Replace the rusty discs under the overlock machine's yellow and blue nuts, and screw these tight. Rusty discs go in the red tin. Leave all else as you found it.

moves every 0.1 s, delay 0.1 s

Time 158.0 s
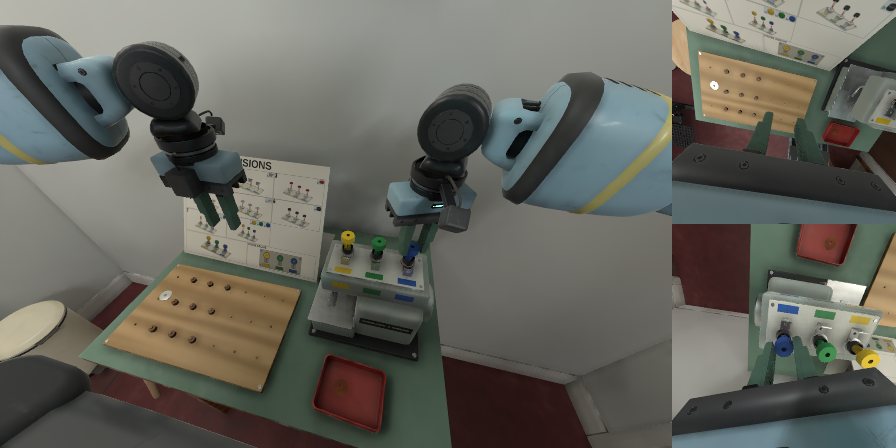C542 R536573318500600500403500474025e599524274 L452563325500600501597500477031e384520290 E513541

R500500500500447500500e500505501
R500500500500447500500
R499500500500447500500
R499500500501447500500e498503502
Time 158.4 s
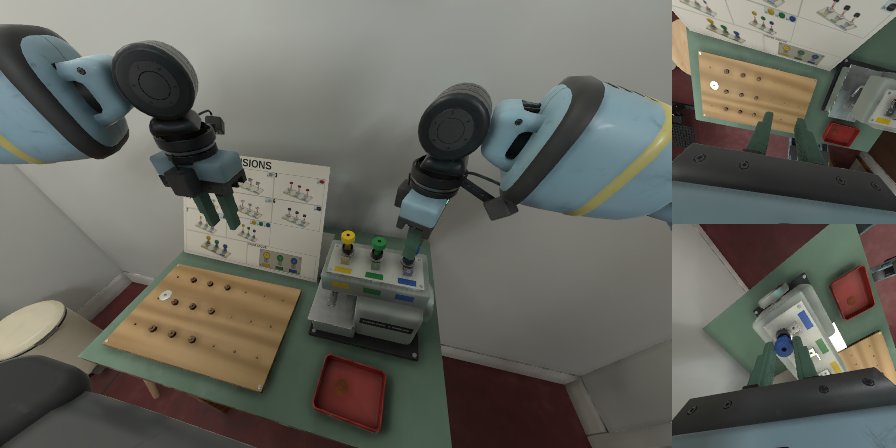C542 R536573318500600500452500412025e599527275 L452563325500600501597500477031e384520290 E513541

R499500500501447500500
R500500500500447500500
R500500500500447500500e499502501
R500500500501447500500
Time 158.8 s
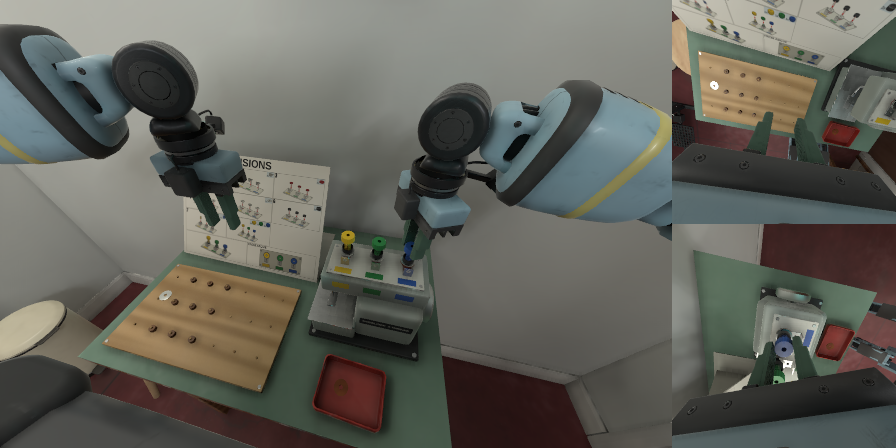C542 R536573318500600500530500405025e599529275 L452563325500600501597500477031e384520290 E513541

R500500500501447500500
R500499500500447500500
R500499500500447500500e499502501
R500499500500447500500
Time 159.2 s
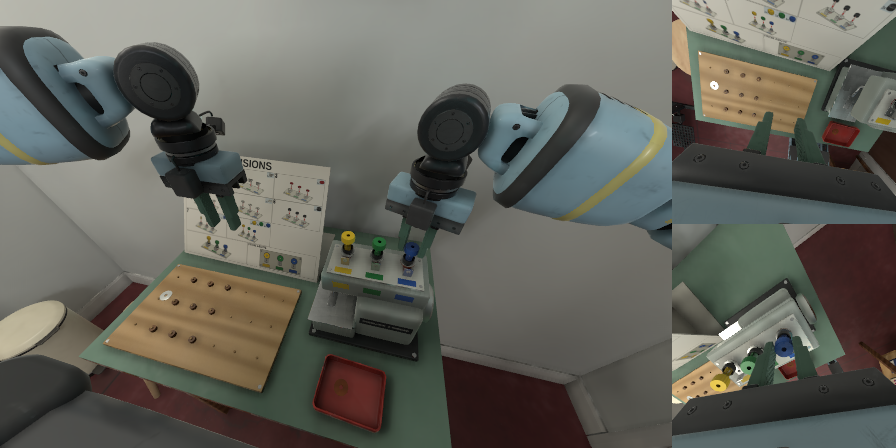C542 R536574318500600500590500456025e599531276 L452563325500600501597500477031e384520290 E513541

R500499499500447500500
R500500500500447500500e500501500
R500501500500447500500
R500499500500460500500
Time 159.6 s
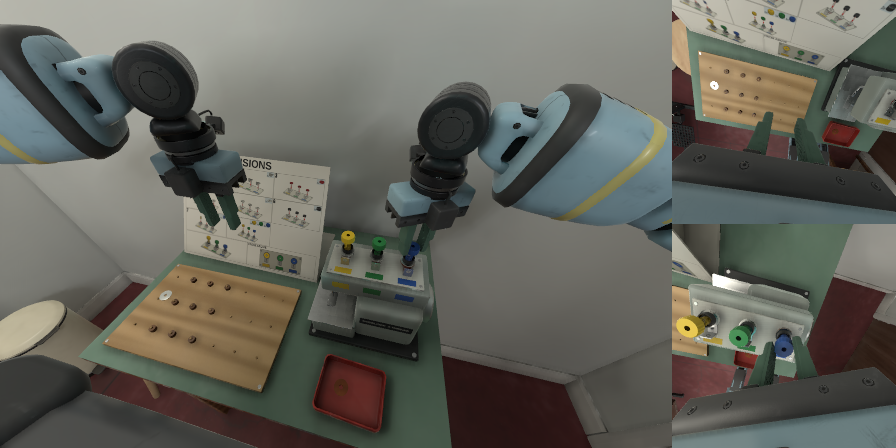C542 R536573318500600500594500535025e598532276 L452563325500600501597500477031e384520290 E513541

R500499500500481500500
R500498500
hold
hold
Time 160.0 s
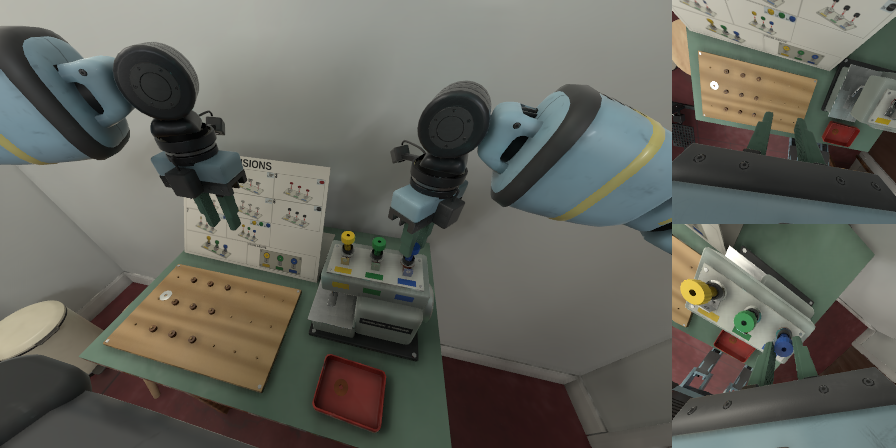C542 R536573318500600500581500558025e598533276 L452563325500600501597500477031e384520290 E513541

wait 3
R501492499 L510500499
R505484497 L521500498
R517484492 L534500497
R529490486 L543500496
